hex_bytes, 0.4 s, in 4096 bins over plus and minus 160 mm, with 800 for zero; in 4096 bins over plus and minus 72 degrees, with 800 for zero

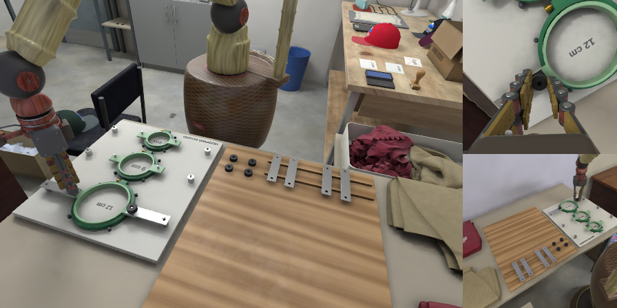R -374 492 456, 0 100 0, 65 0 -76, 22. Base. Camera 559, 3 64 77, 100 -4 0

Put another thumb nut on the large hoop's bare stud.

7E9810826800800800DF6800800800
